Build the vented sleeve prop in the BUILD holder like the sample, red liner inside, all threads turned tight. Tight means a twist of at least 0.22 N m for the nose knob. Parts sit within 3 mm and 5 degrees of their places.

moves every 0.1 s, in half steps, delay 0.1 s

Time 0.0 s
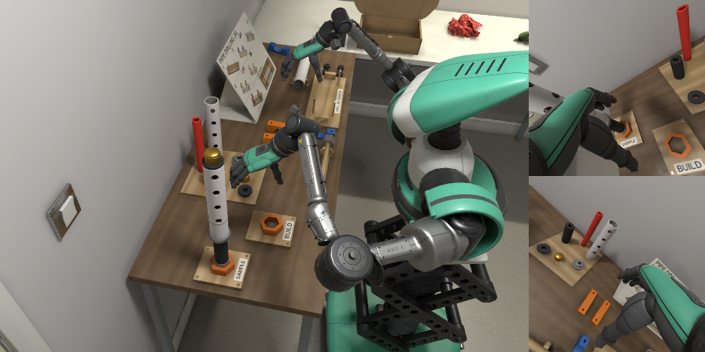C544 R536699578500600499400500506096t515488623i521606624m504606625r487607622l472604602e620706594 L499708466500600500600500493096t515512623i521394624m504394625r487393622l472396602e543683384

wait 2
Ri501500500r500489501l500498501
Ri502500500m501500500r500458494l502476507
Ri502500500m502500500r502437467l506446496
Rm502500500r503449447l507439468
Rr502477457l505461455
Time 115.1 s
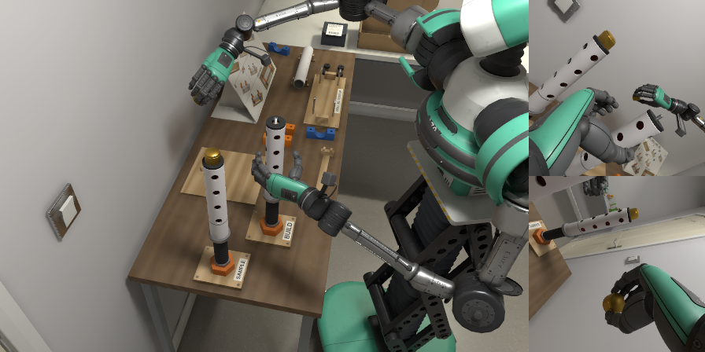C544 R463675513439578486505486401029t515524624i521567626m504567626r488561622l472563609e568629569 L512684461489500599599500511076t515499624i521408625m504408625r488407622l473406607e612700374

R558420400558422489500
R570430399556420483500
R582438401553418476500e443432400 L499498498
R597450410548414469500e447442394
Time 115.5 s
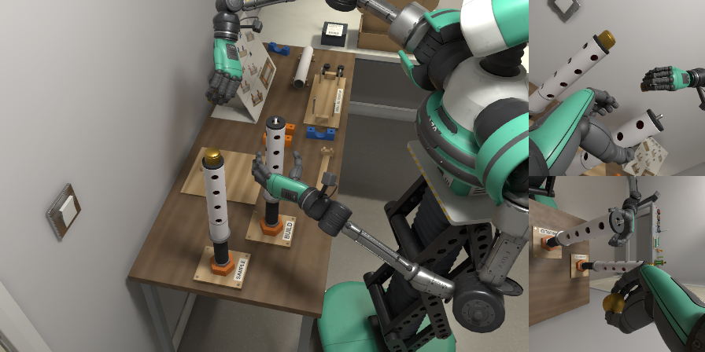C544 R476661494453588490556521420029t514524624i521567626m504567626r488561622l472563609e557616556 L512684461489500599599500511076t515499624i521408625m504408625r488407622l473406607e612700374

R607464418541412463500e458452394
R614482435532414458500e467472410
R616494451527418456500e473488427
R599504472518434460500e482500453
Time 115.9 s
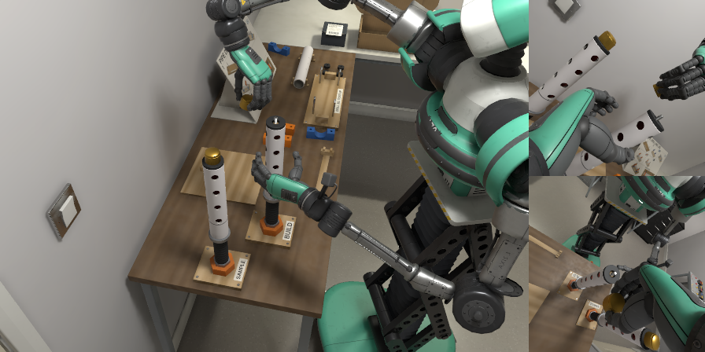C544 R498655481481598497594517472029t514524624i521567626m504567626r488561622l472563609e549606537 L512684461489500599599500511076t515499624i521408625m504408625r488407622l473406607e612700374

R574510484508452468500
R542510491502474480500
R519504494
hold
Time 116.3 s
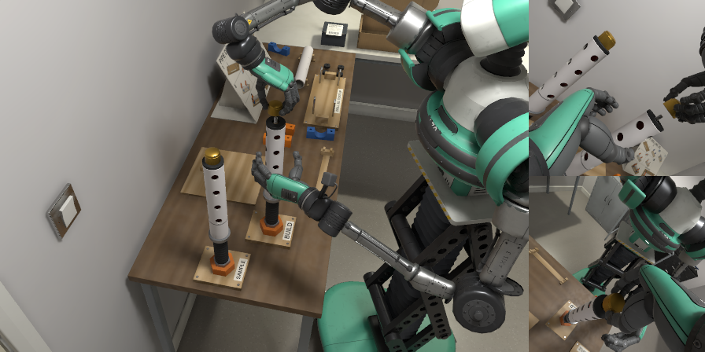C544 R511656478499600501600501501029t514524624i521567626m504567626r488561622l472563609e546606531 L512684461489500599599500511076t515499624i521408625m504408625r488407622l473406607e612700373

hold
hold
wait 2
R501502497 L501498502
hold
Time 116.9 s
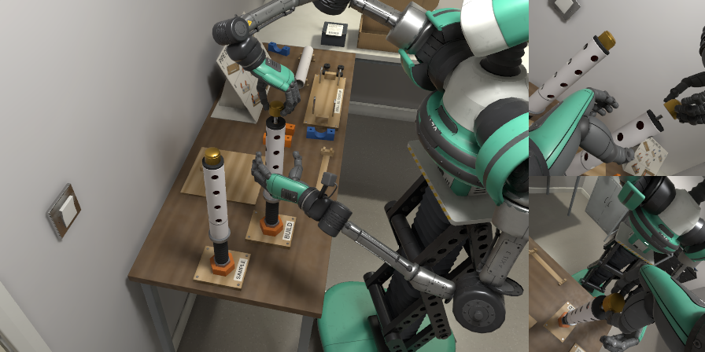C544 R512656478500600500600500501029t514524624i521567626m504567626r488561622l472563609e546606530 L512684461489500599599500511076t515499624i521408625m504408625r488407622l473406607e612700373

hold
hold
R501506502497500497500 L498504520t500495500i500505500m500505500r500505500l500503501
R500514506493500494500 L495508541
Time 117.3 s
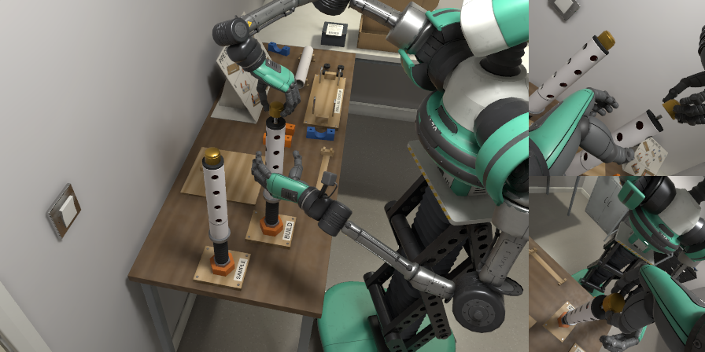C544 R512656478500600500600500501029t514524624i521567626m504567626r488561622l472563609e546607530 L512684461489500599599500511076t515499624i521408625m504408625r488407622l473406608e612700374

R499518507494500496500 L493508555i500503500m500501500l500503501
R498518505 L493506555500500500500t501482499i500510500m500505499
R501520502 L495502550t500499500i500501500m500501500
R502518499 L497500538
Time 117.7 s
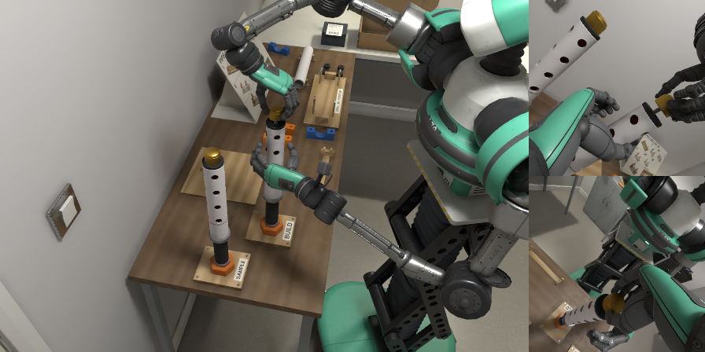C544 R512660479502600497600498501029t514524624i521567626m504567626r488561622l472563609e545609532 L511685472490500599599500510056t515486624i521417625m504414625r488412622l473410609e610702382

R501510497 L499498522
Lt500504500i500498500
L500500500
hold
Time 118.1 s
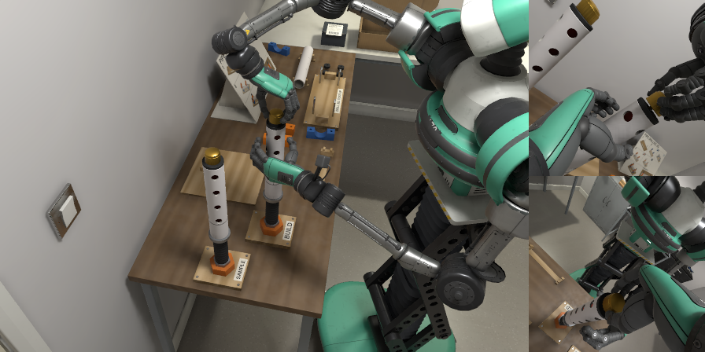C544 R512662478502600497600498501028t514524624i521567626m503567626r488561622l472563609e545610532 L510685476490500599599500510065t515493624i521413625m504413625r488412622l473410609e609703388

Rt502521494i499486496m501493497 Lt500497500i500503500m500503500r500503500l500504500
R500502500t503529490i499482494m501491496 Lt500495500i500505500m500505500r500505500l500506500
Rt503530490 Li500505500m500505500r500505500l500506500
Rt504531489i499480493m501489496r500498500l500498500 Lt500496500i500505500m500505500r500505500l500506500
Rt504530490 Lt500496500i500505500m500505500r500505500l500506500
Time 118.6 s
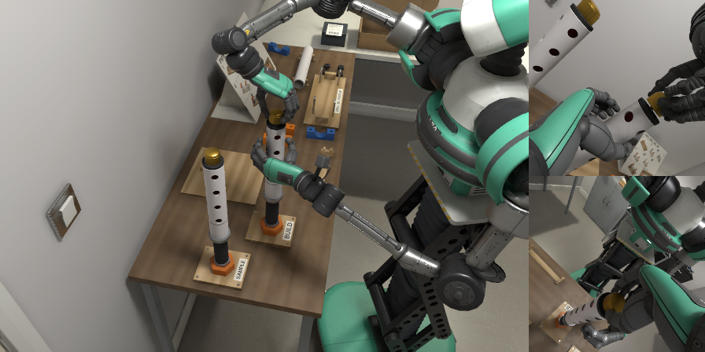C544 R512662478502600497600498501028t514525624i521567626m504567625r488561622l472563609e545610532 L510685476490500599599500510057t515489625i521418625m504418625r488417622l473417609e609703387

Lt500496500i500505500m500505500r500505500l500506500
Lt500496500i500505500m500505500r500505500l500506500
Lt500501500i500505500m500505500r500505500l500506500
Li500505500m500505500r500505500l500506500
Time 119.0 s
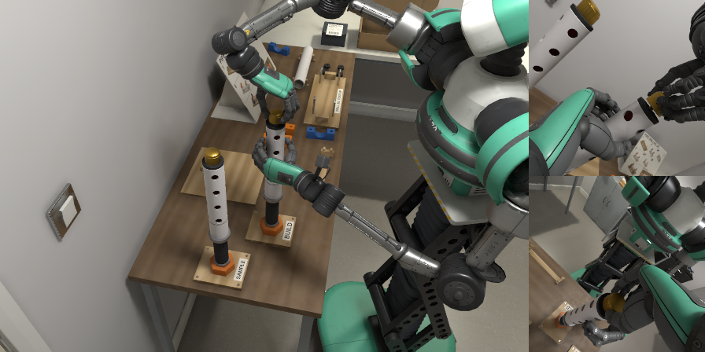C544 R512662478502600497600498501028t515524624i521567625m504567625r488559622l472561609e545610532 L510685476490500599599500510047t515486625i521424625m504424625r488423622l473424609e609703387

Li500505500m500505500r500505500l500505500
Li500502500m500501500r500505500l500505500
Lt501487499i500504499m500502499r500505500l500501500
Lt502474496i500510498m500505498r500503499
Lt502465491i500515496m500508497r500504499
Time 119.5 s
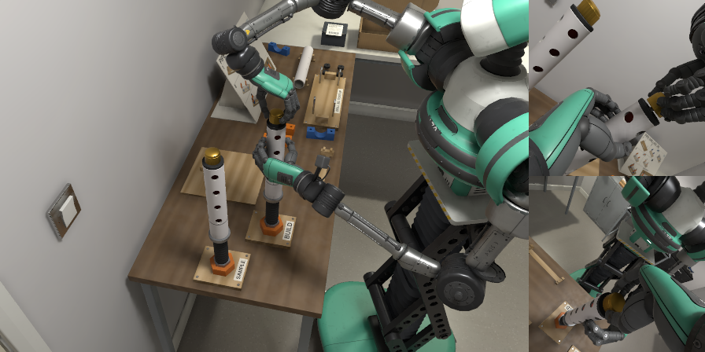C544 R512662478502600497600498501028t515524624i521567625m504567625r488559622l472561609e545610532 L510685476490500599599500510045t515488625i521428625m504427625r488428622l473431609e609703387

R500502500500506500500 Lt502467492r500505499l500502500
R502502499500542500500 Lt502467491i499518495m500511497r500505499
R503502501497582499500 Li499518496
R503502503497606499500e539498583 Ll500503500
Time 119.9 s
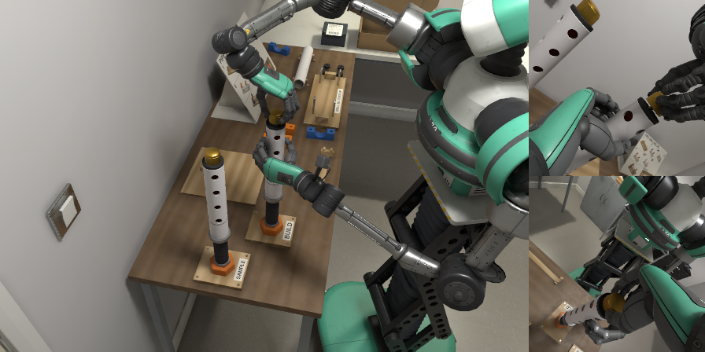C544 R512662478502600497600498491028t515524624i521567625m504567625r488559622l472561609e546610534 L510685476490500599599500510042t515485624i521428625m504427625r487427622l472430609e609703387

R503502503497612499500
R502502499497612499500
R503500497497612499500e566494585
R502500495498612501500
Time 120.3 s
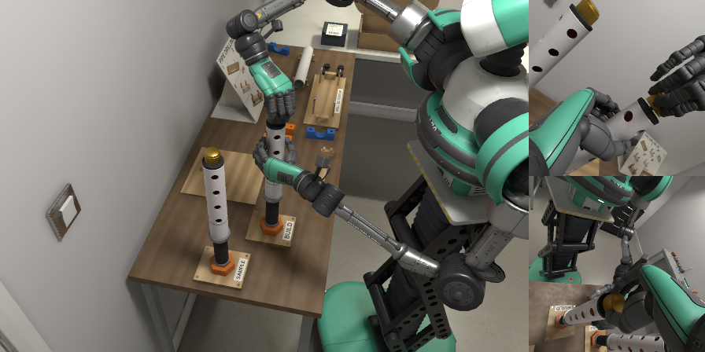C544 R512662478499600496567498426028t515524624i521567625m504567625r488559622l472561609e555609550 L510685476490500599599501510042t515485624i521428626m503428625r487427622l472431609e609703387

R501502497498612501500
R501500497496608500500e565502557
R501500497496602500500
R500500496496568502500
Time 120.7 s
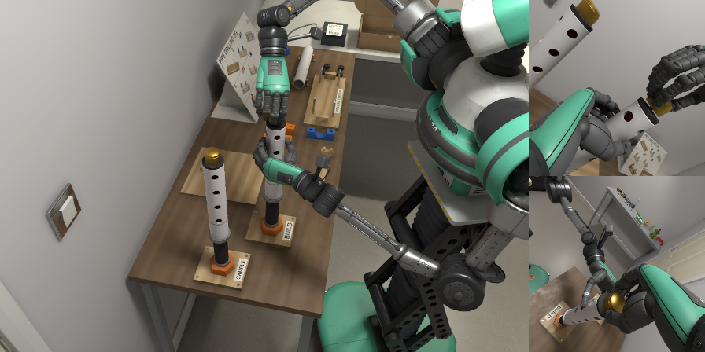C544 R512662478497600498497498400028t515524624i521567625m504567625r488559622l472561609e568608564 L510685476490500599599501510042t515485624i521428626m503428625r487427622l472431609e609703387

R500498496498530501500
hold
hold
hold
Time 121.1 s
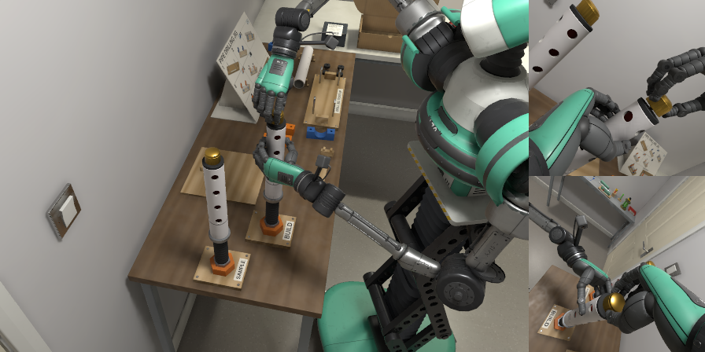C544 R512662477496600498467497406028t515524624i521567625m504567625r488559622l472561609e573606566 L510685476490500599599501510042t515485624i521428626m503428625r487427622l472431609e609703387

hold
R501500502
R499500503
hold
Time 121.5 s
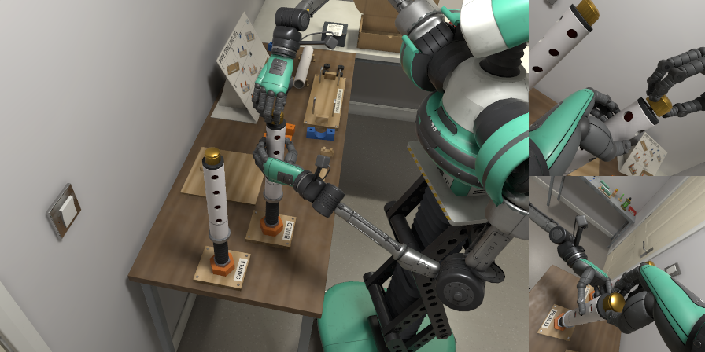C544 R512662477496600498467497406028t515524624i521567625m504567625r488559622l472561609e573606566 L510685476490500599599501510042t515485624i521428626m503428625r487427622l472431609e609703387

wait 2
Rt501517495i500489497m500494498
Rt500502500i500499500m500499500
Rt500499500i500501500m500501500r500501500l500501500
Rt500499500i499501500m500502500r500502500l500502500
Rt500499500i500502500m500502500r500503500l500503500
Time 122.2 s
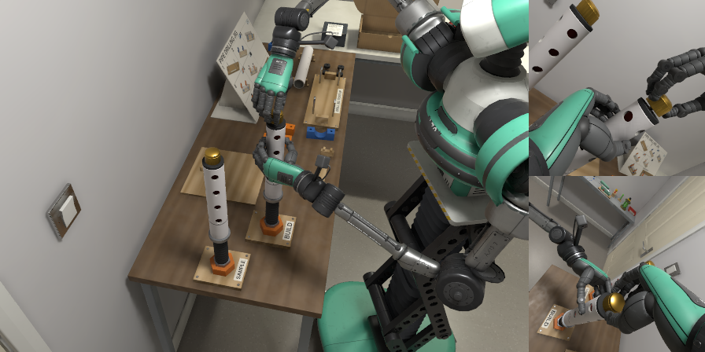C544 R512662477496600498467497406031t515522624i521569626m504568626r488559622l472562609e573606566 L510685476490500599599501510042t515485624i521428626m503428625r487427622l472431609e609703387

Rt500498500i500502500m500503500r500504500l500504500
Rt500493500i500507500m500507500r500511500l500510500
R502498499t500489500i500512500m500512500r500517500l500516500
Rl500515500
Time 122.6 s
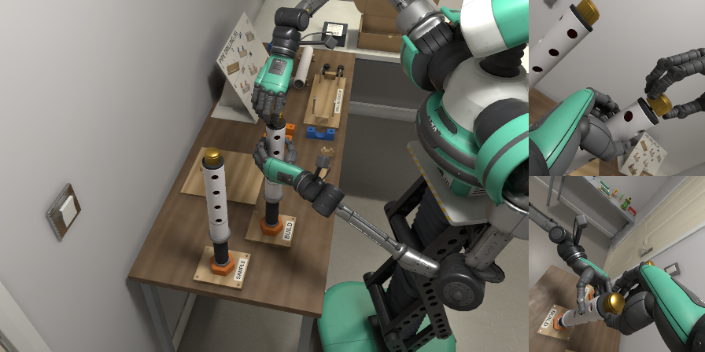C544 R512662477496600498467497406041t515518624i521574626m503574626r488568622l472570610e573606566 L510685476490500599599501510042t515485624i521428626m503428625r487427622l472431609e609703387

Rr500512500l501510500
Rt500499500l501506500
hold
Rm501500499
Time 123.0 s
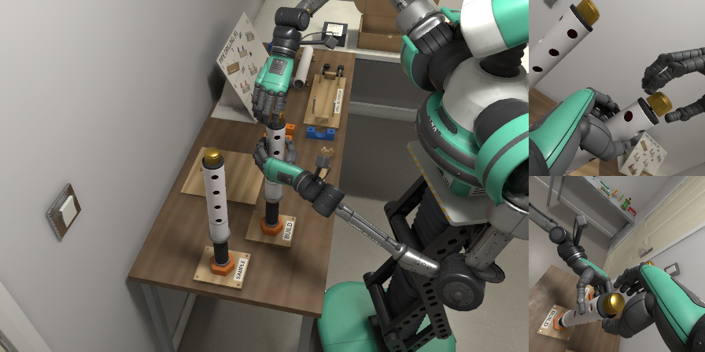C544 R512662477496600498467497406056t515511624i521582626m503582626r488583622l473585610e573606566 L510685476490500599599501510042t515485624i521428626m503428625r487427622l472431609e609703387

Lt501467491m501510497l501503500
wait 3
R500498500
R500488500
R500468500
R501452502494498502500
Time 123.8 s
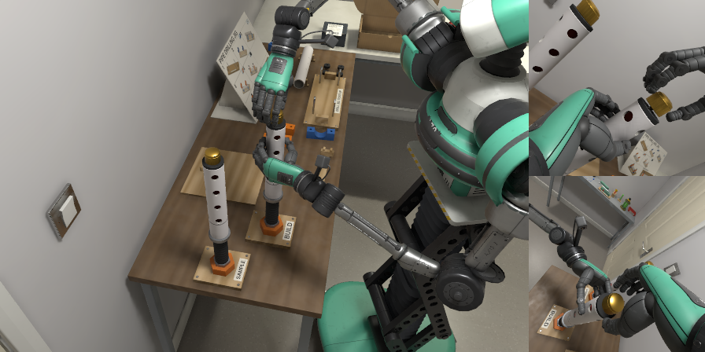C544 R512661477496600498467497406056t515511624i521582626m504582625r488583622l473585610e573606566 L510685476490500599599500510042t515485624i521428626m504428625r487427622l473431609e609703388

R503448501485494506500
R502446499466488512500
R497440497448482522500
R486426493433482530500
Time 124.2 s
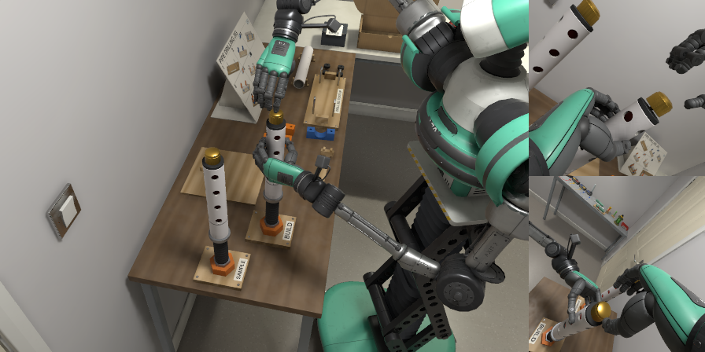C544 R512650476491598482473480406056t515511624i521582626m504582625r488583622l473585610e576609570 L510685476490500599599500510042t515485624i521428626m504428625r487427622l473431609e609703388

R475410487427490537500
R458398483428502541500
R445394482434516539500
R436406488442528533500
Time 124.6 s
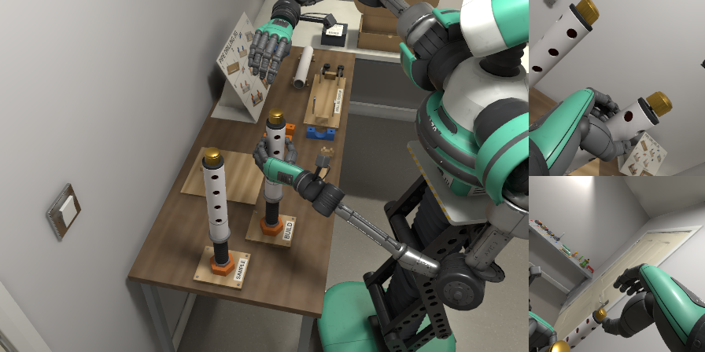C544 R505630472469573439489433426056t515511624i521582626m504582625r488583622l473585610e581622576 L510685476490500599599501510042t515485624i521428626m504428625r487427622l473431609e609703388

R433426496455534523500
R433442500466536517500
R431456505475542508500
R427476513484550498500
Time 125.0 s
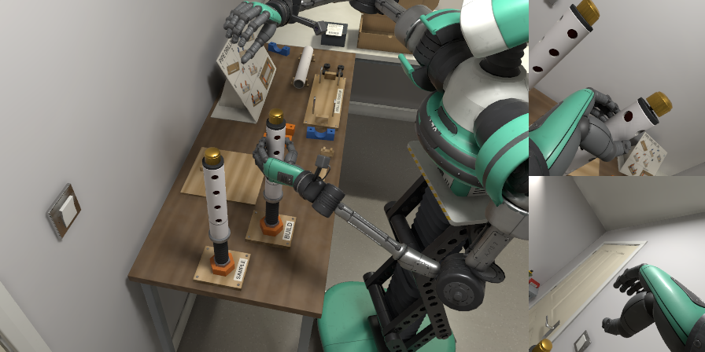C544 R491614471444547431487413452056t515511624i521582626m504582625r488583622l473585610e578627575 L510685476490500599599500510042t515485624i521428626m504428625r487427622l473431609e609703388

R435500516497550488500e478500488
R451528518510546478500
R475556517525536466500
R499576518536524457500
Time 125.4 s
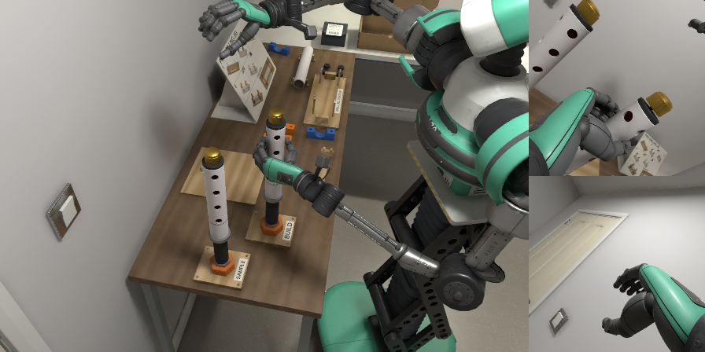C544 R478617475430554453463417459056t515511624i521582626m504582625r488583622l473585610e574627573 L510685476490500599599500510042t515485624i521428626m504428625r487427622l473431609e609703387

R524588511543508454500
R548592506546494450500
R567592500548480449500
R583586496547466448500
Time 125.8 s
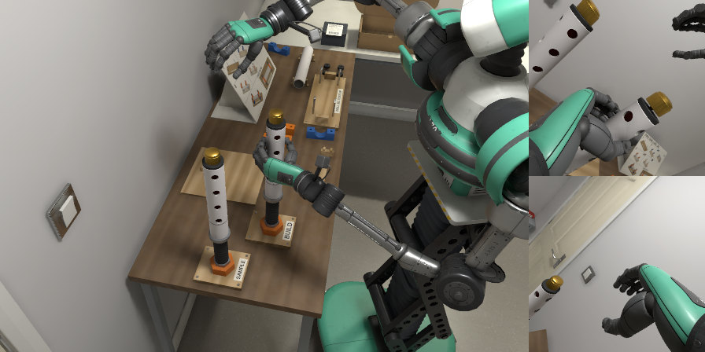C544 R485636479451584477439448440056t515511624i521582626m504582625r488583622l473585610e574619572 L510685476490500599599501510042t515485624i521428626m504428625r487427622l473431609e609703387

R592578492544456449500
R596566490538448451500
R584550489528450458500
R566532492519460468500
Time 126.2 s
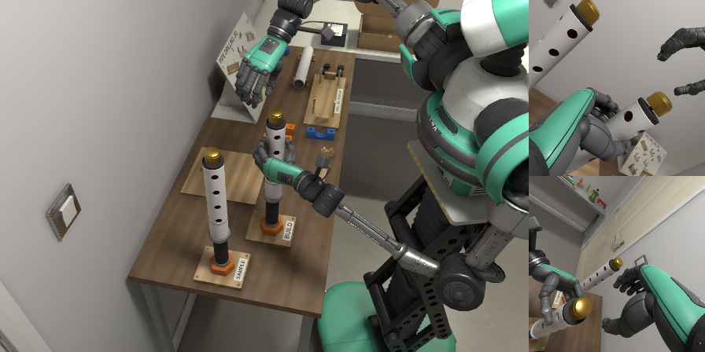C544 R505652478487599495452489413056t515511624i521582626m504582625r488583622l473585610e572616570 L510685476490500599599501510042t515485624i521428626m504428625r487427622l473431609e609703387

R541522494509474481500
R516518497
R502522499500498496500
R498526501e500500500
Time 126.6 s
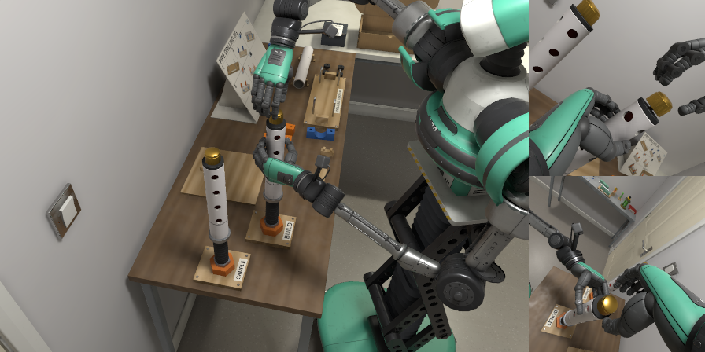C544 R512656477499600499466499406056t515511624i521582626m504582625r488583622l473585610e569616568 L510685476490500599599500510042t515485624i521428626m504428625r487427622l473431609e609703387

R500528500500500500500
R500524500
R500516500
R500508500
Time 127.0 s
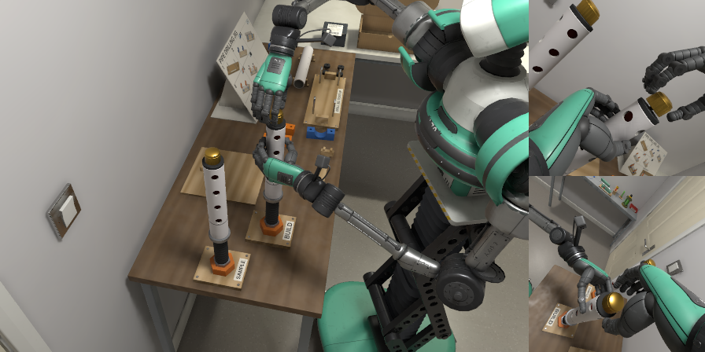C544 R512662478500600500466500406056t515511624i521582626m504582625r488583622l473585610e569617568 L510685476490500599599500510042t515485624i521428626m504428625r487427622l473431609e609703387

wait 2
Rt500501500l500501500
R501498497t500505500i500496499m500495500r500495500l500497500 Lt501467492m500509498r501506499
R500500496502500499500
R498500496t500505500i500495500r500495500
